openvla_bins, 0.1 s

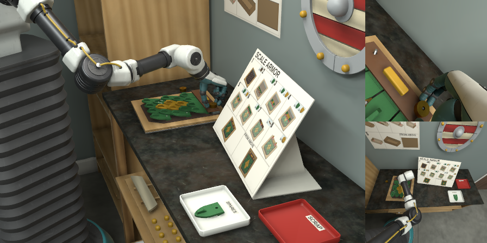R 105 -65 1702, 4 90 44, 82 -28 50, 29, tips 15 24 123, 24 68 126, 6 67 125, -10 43 56, -22 42 51. Base. Camera 748, -4 -90 -44

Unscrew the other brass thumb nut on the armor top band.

128 128 128 130 158 143 75 128 128 128 128 128 128 128 129 128 128 127 130 128 127 129 128 128 128
